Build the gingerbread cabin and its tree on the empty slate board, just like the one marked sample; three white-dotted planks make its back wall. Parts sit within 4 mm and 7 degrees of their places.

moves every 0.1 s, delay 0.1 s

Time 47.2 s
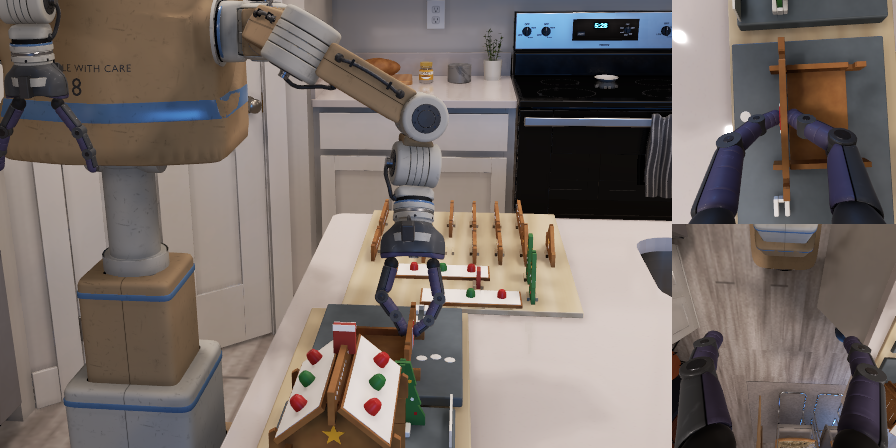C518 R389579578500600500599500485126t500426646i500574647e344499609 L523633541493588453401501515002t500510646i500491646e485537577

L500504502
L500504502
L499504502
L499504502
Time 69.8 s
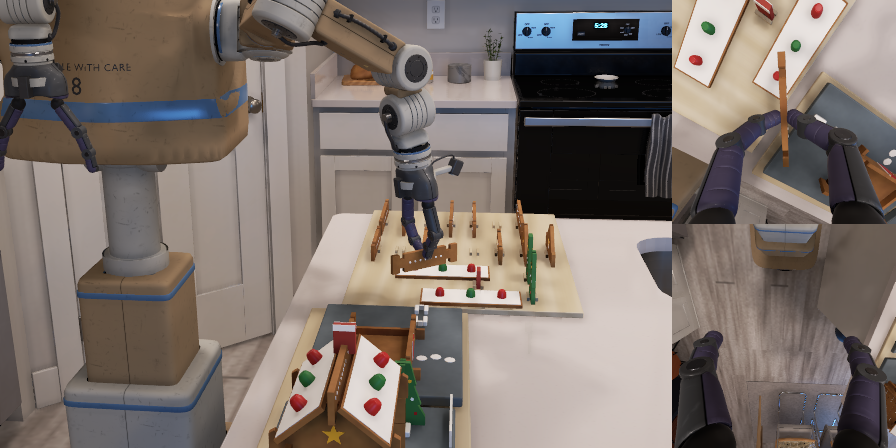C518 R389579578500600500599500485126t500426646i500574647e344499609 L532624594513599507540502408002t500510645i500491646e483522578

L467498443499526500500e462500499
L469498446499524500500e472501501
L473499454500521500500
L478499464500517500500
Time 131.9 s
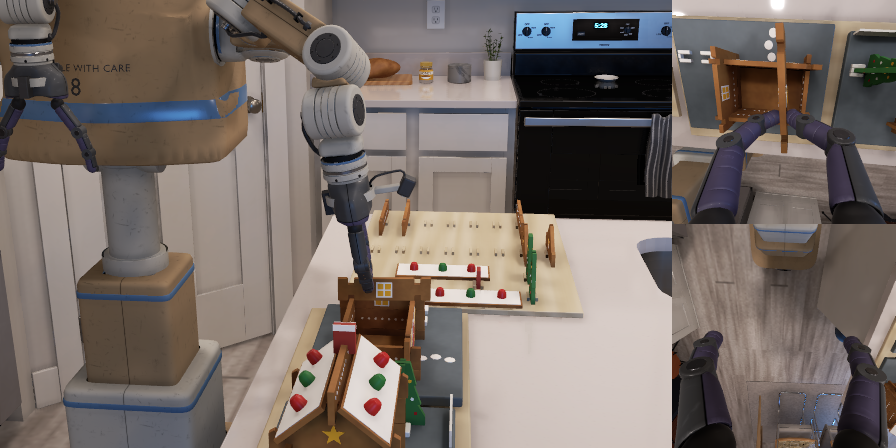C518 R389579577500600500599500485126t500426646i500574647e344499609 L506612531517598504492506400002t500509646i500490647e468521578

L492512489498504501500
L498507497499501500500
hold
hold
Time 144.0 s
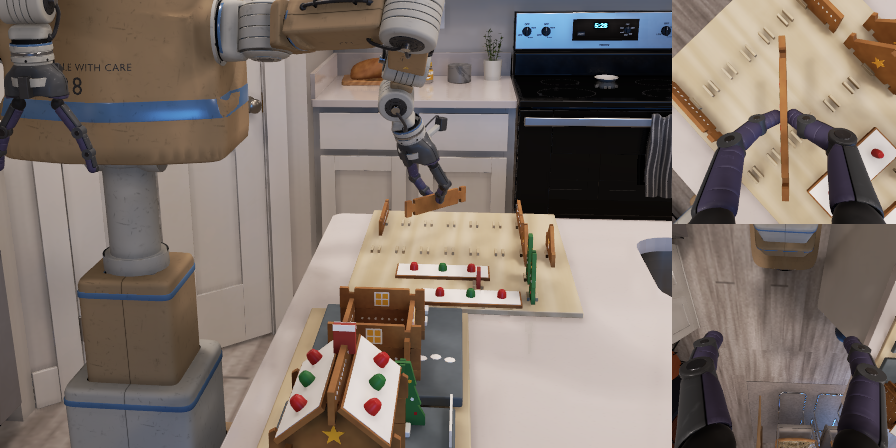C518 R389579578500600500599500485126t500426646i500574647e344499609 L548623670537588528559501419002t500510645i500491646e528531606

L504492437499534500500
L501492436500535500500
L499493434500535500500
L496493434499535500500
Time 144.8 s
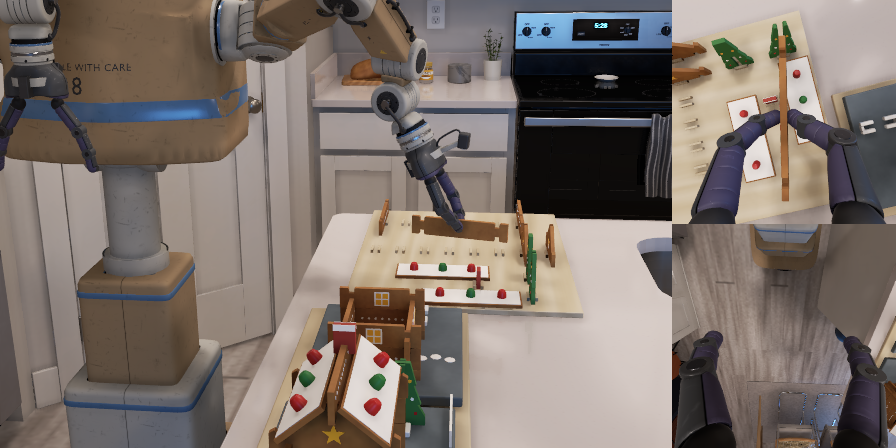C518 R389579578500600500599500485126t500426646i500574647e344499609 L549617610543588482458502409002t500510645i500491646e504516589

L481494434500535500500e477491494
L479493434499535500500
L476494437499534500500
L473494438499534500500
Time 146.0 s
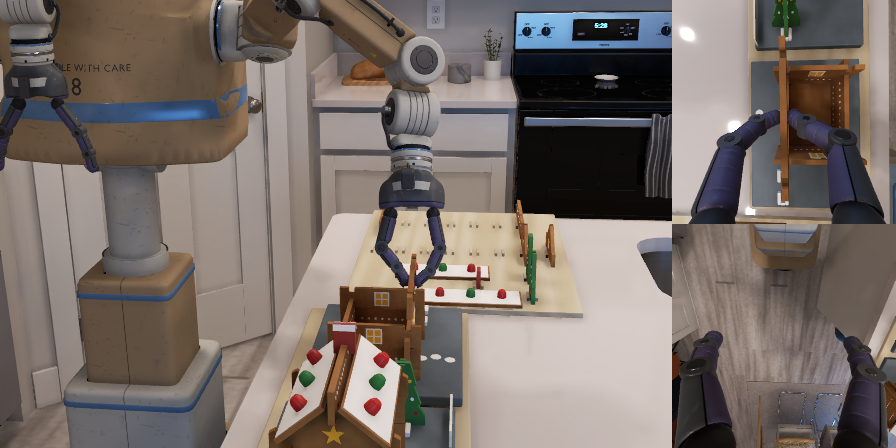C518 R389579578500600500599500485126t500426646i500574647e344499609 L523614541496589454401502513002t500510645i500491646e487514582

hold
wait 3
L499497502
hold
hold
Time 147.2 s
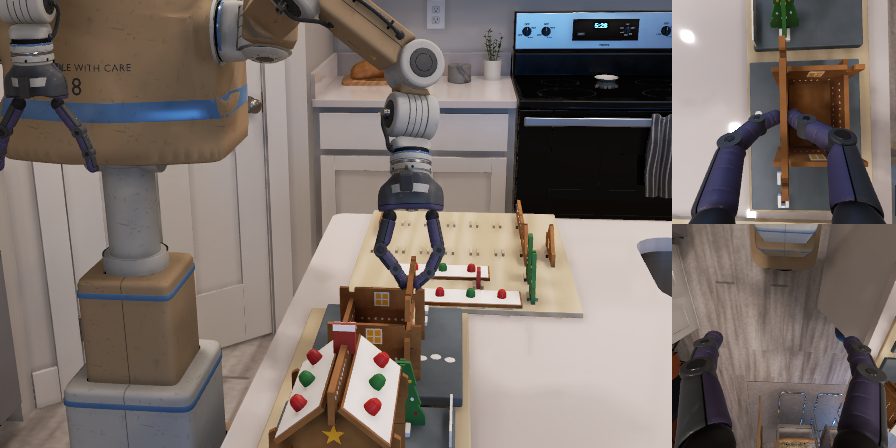C518 R389579578500600500599500485126t500426646i500574647e344499609 L523615541496588453401503513002t500510645i500491646e487515581

L499505502
L499505502
L499504502
L499504502
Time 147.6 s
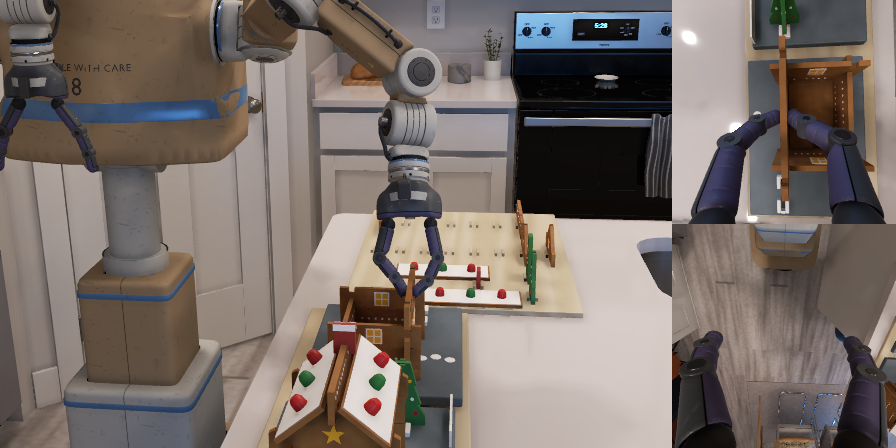C518 R389579578500600500599500485126t500426646i500574647e344499609 L522618541497588453401504513002t500510645i500491646e487517581

L499504501
L499504501
L499504502
L499503502
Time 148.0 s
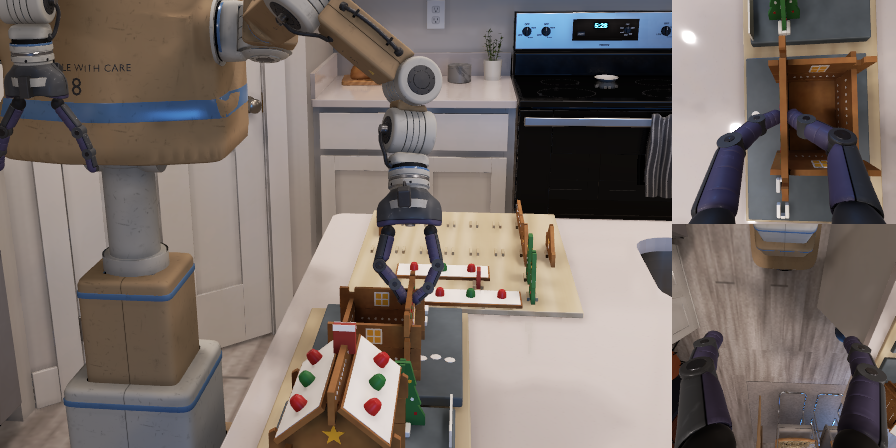C518 R389579578500600500599500485126t500426646i500574647e344499609 L522621541497588453401504513002t500510645i500491646e487519580

L499501502
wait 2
L499499501t500496498i500507497
Lt500501500i500501500
Lt500502500i500498500
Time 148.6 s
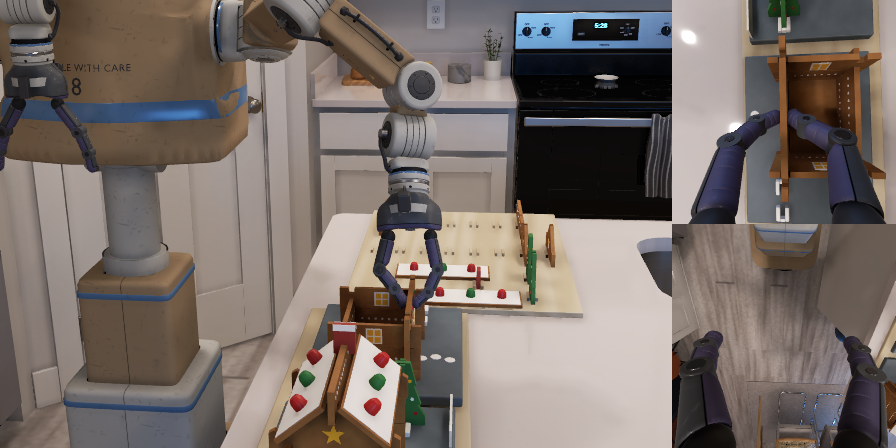C518 R389579578500600500599500485126t500426646i500574647e344499609 L523622541497588453401504513003t500510645i500491647e487520580

Lt500504500i500496500
Lt500508500i500491500
hold
hold
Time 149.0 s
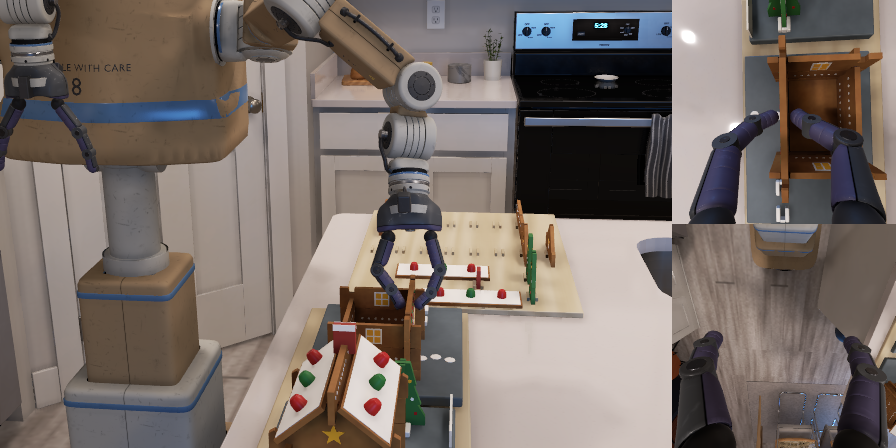C518 R389579578500600500599500485126t500426646i500574647e344499609 L523622541497588453401504513015t500517646i500485647e487521580

Li500498500
L499493502
L499485502
L501478504501499501500
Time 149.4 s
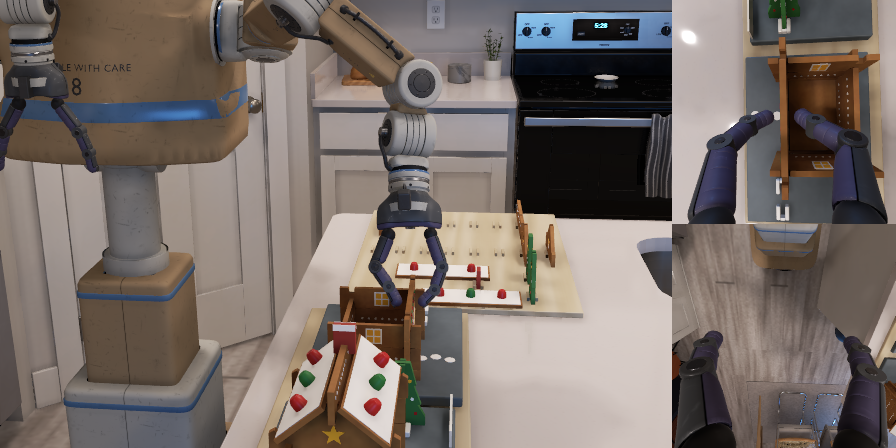C518 R389579578500600500599500485126t500426646i500574647e344499609 L522621541497588453401504513021t500519646i500482647e487520580

L504475509502496502500e503481507
L509478518503491504500
L516487529505485506500
L522496541507480509500
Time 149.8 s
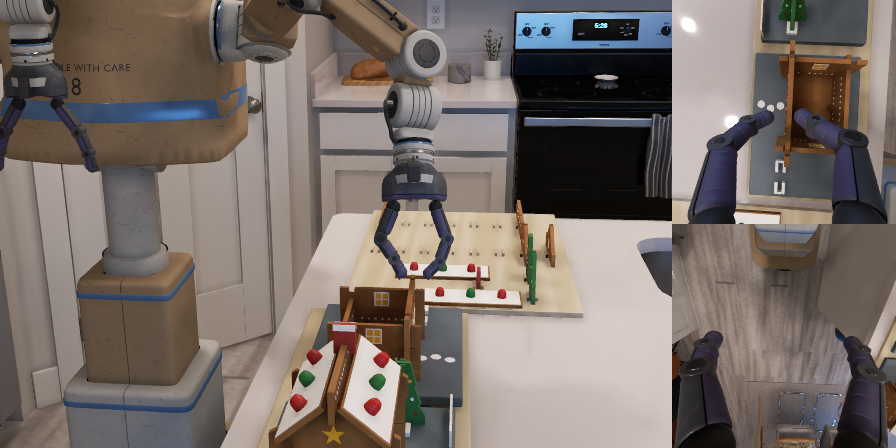C518 R389579578500600500599500485126t500426646i500574647e344499609 L526612547498589455400499503021t500519646i500482647e488512583

L525504551508475510500
L526509559509472511500e531500512
L523512562509471511500e533502514
L520512565509470510500e531505514
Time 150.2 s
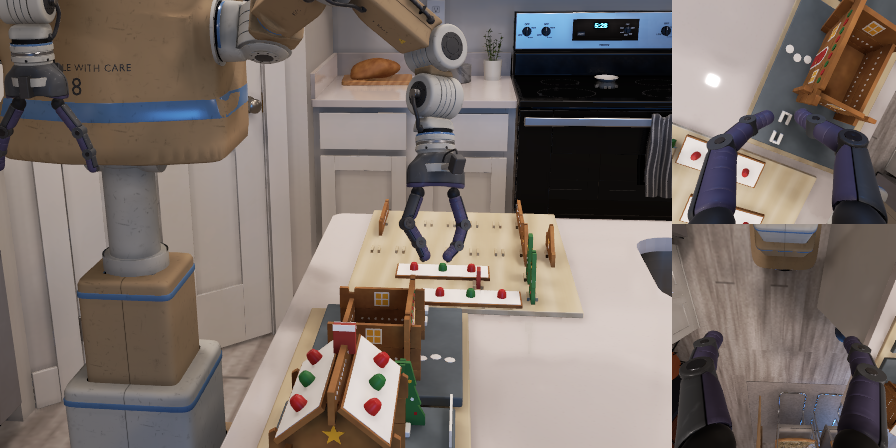C518 R389579578500600500599500485126t500426646i500574647e344499609 L536615570498594465408484463021t500519646i500482647e498510588

L518512566509469509500e530507514
L515511567508469508500
L513510570509469507500
L510508570509468506500
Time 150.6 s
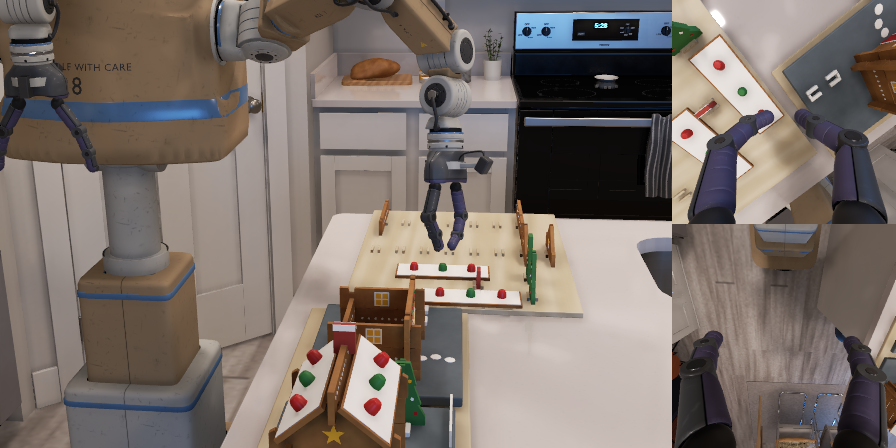C518 R389579578500600500599500485126t500426646i500574647e344499609 L543621601498597476439480423021t500519646i500482647e512512596

L507507569508468506500
L504505569508469505500
L501503569508468504500
L499501568507468503500
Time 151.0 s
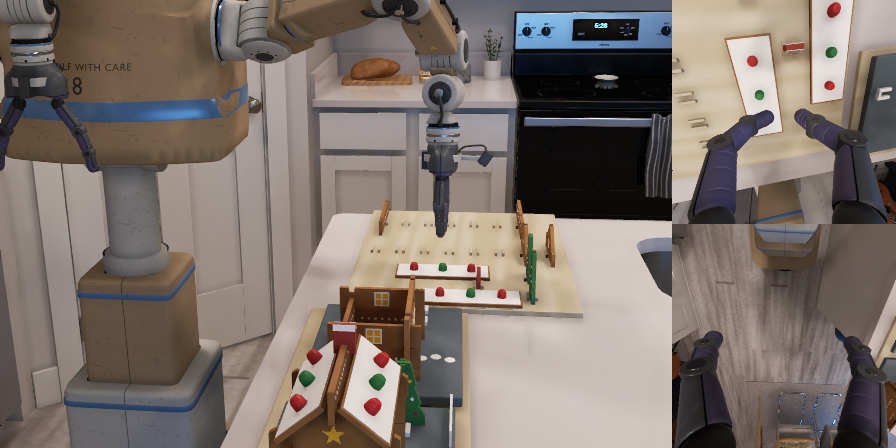C518 R389579578500600500599500485126t500426646i500574647e344499609 L545624628498599486478486403021t500519646i500482647e524518606

L496500567507468502500
L494499567507467501500
L492497564507468501500
L489496563506468500500
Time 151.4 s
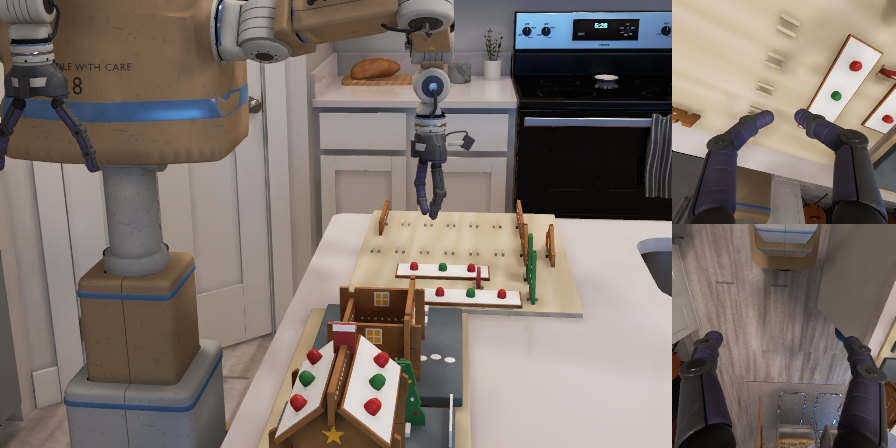C518 R389579578500600500599500485126t500426646i500574647e344499609 L542625661499600497535497406021t500519646i500482647e534525619

L486496561506468499500
L484497560506467498500
L483498556505468497500
L482499553505469496500
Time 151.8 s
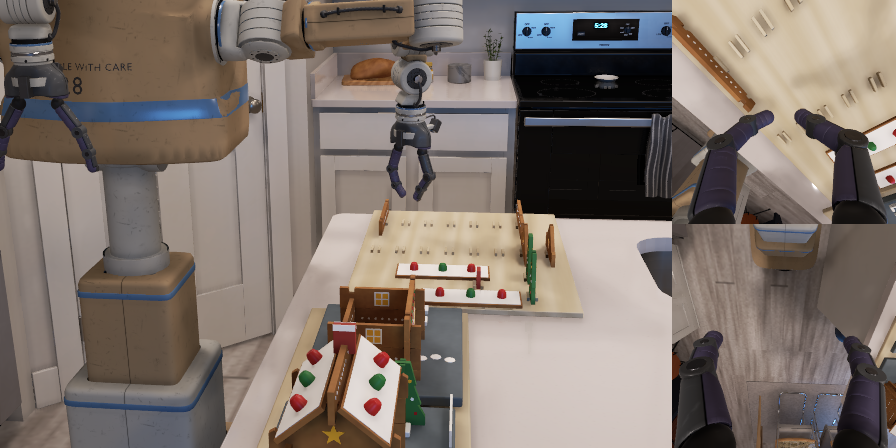C518 R389579578500600500599500485126t500426646i500574647e344499609 L535624688500600505576503435021t500519646i500482647e541534634

L481502549505469496500
L482508542504473496500
L485515533503478496500
L489519522503485497500
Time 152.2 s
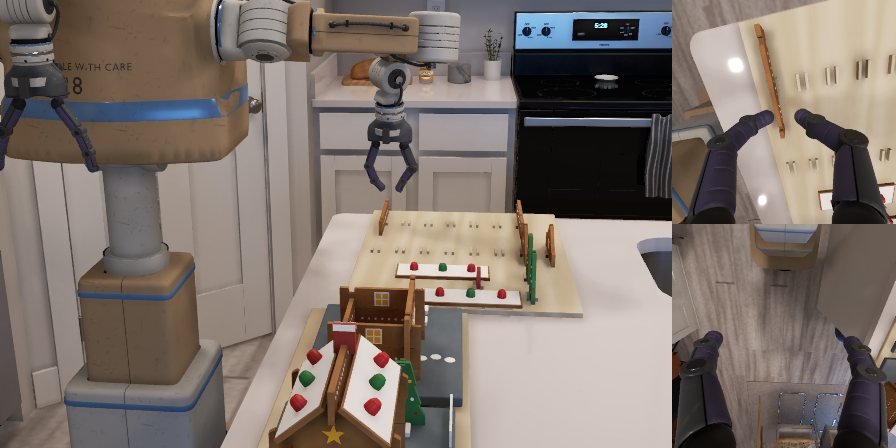C518 R389579578500600500599500485126t500426646i500574647e344499609 L527627707502599512596502473021t500519646i500482647e542543651

L493518512502492499500
L497513504
hold
L499500501500500499500
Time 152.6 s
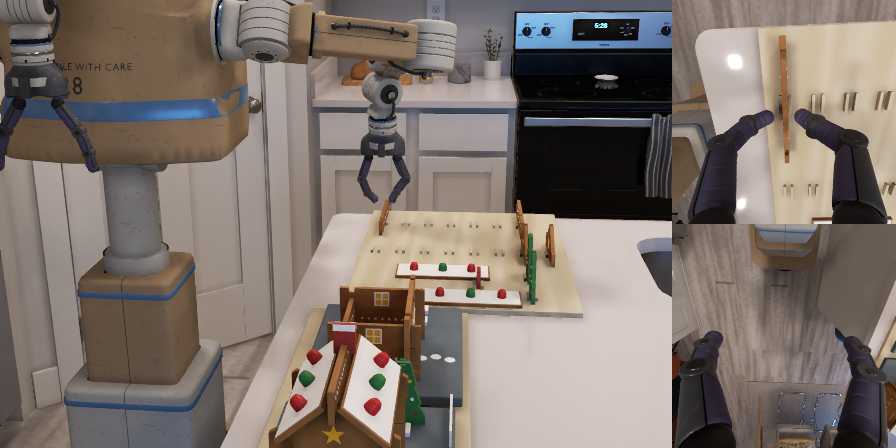C518 R389579578500600500599500485126t500426646i500574647e344500609 L524634712502599514599501484021t500519646i500482647e541548656

hold
hold
L500503501
L500508501
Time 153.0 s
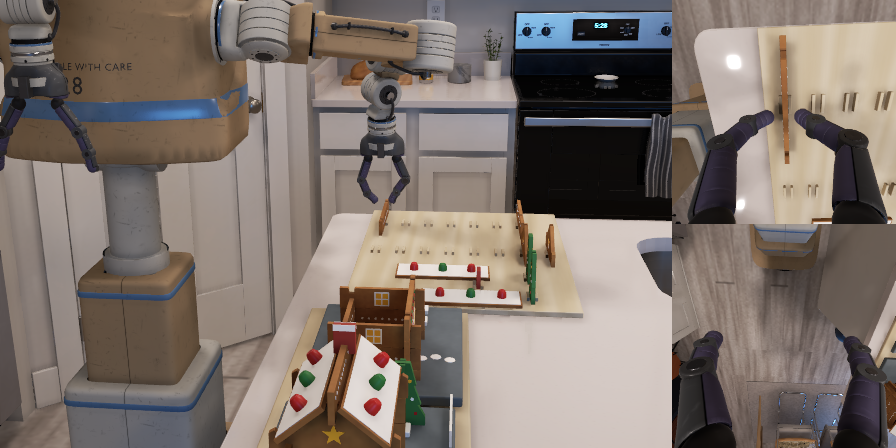C518 R389579578500600500599500485126t500426646i500574647e344499609 L524634712502599514599500485021t500519646i500482647e541548657

L499511501
L499513501
L499512501
L499509501
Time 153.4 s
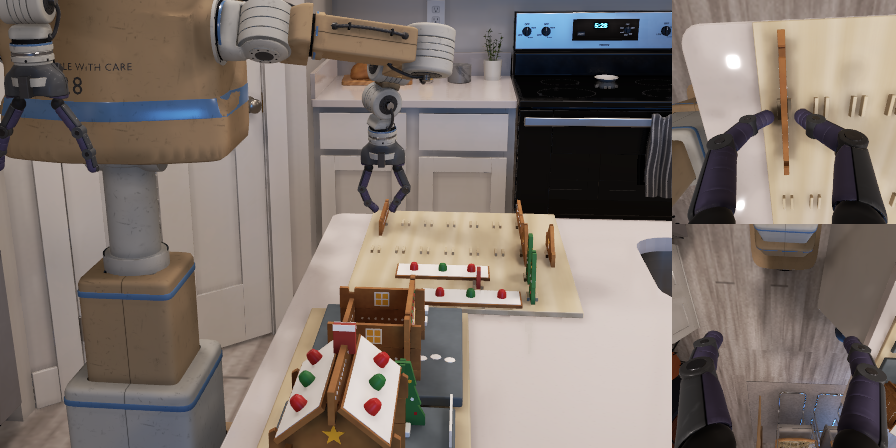C518 R389579578500600500599500485126t500426646i500574647e344499609 L525640712502599513599500484021t500519646i500482647e541550657

L499505501
hold
hold
hold
Lt500496500i500505500
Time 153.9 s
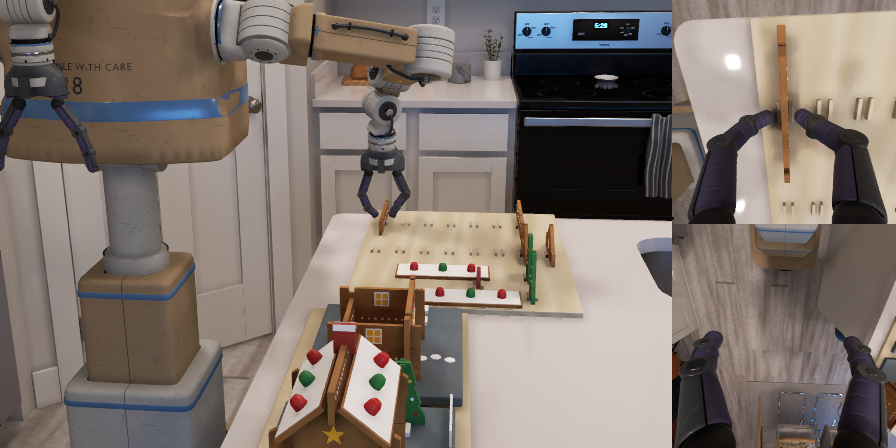C518 R389579578500600500599500485126t500426646i500574647e344499609 L525642712502599514599500484021t500519646i500482647e540551658

hold
Lt500496500i500505500
Lt500496501i500506500
Lt500496501i500505500
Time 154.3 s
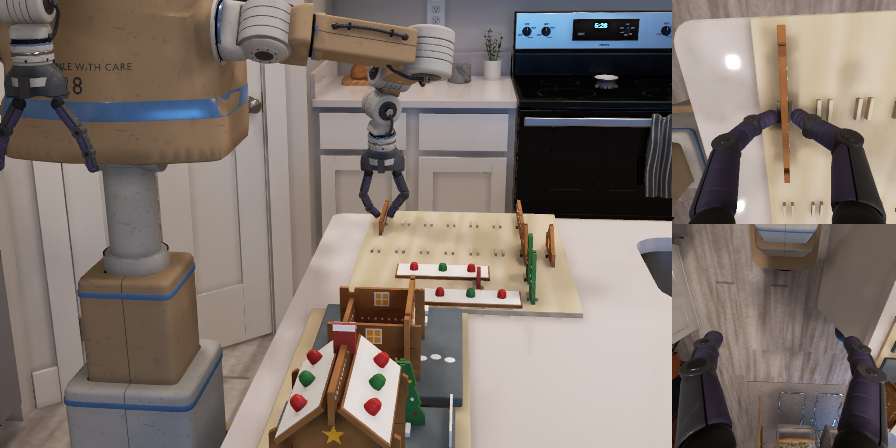C518 R389579578500600500599500485126t500426646i500574647e344499609 L525642712502599514599500484013t500515646i500486647e540551657

Lt500495500i500506500
Lt500494500i500506500
Lt500498499i500502499
Lt500495497i500507496
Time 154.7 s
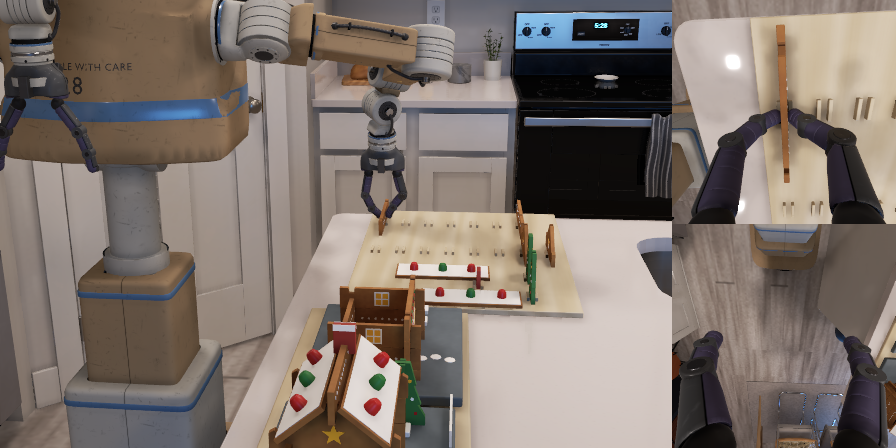C518 R389579578500600500599500485126t500426646i500574647e344499609 L525642712502599514599500484004t500511647i500491648e540551657

Lt500492496i500512494
Lt500491496i500514493
Li500513494
L499496501
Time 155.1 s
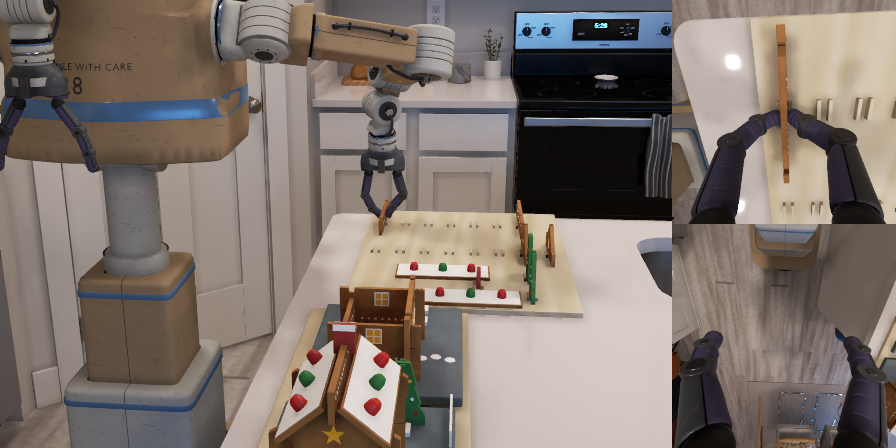C518 R389579578500600500599500485126t500426646i500574647e344499609 L525642712502599514599500484002t500510646i500491646e540551657

L499492501i500513494
L499488501
L499485502
L500484502
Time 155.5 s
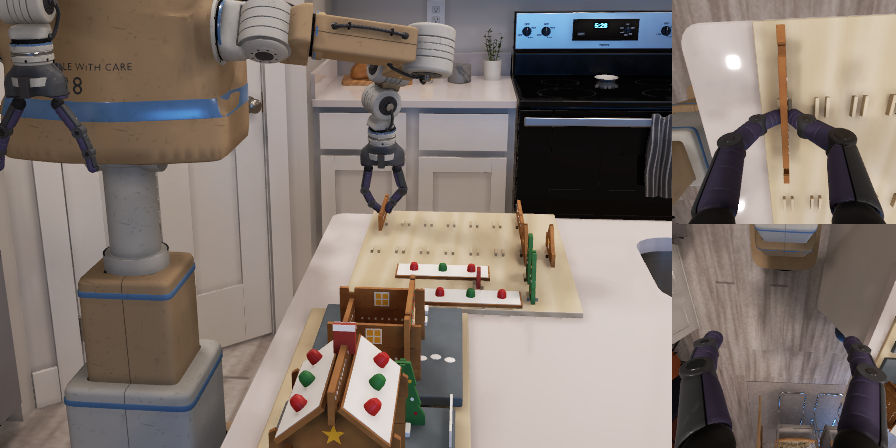C518 R389579578500600500599500485126t500426646i500574647e344499609 L524638711502599514599500484002t500510646i500491646e541550657

L499487501
L499491501
L499496501
hold
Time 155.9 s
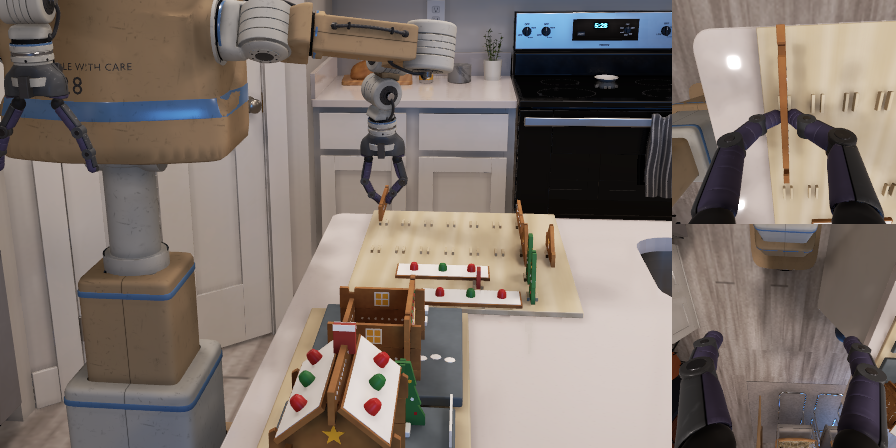C518 R389579578500600500599500485126t500426646i500574647e344499609 L525634712502599514599500484002t500510646i500491646e541548656

hold
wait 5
L500491499500501500500
L501482496500503500500
L505475486500510500500
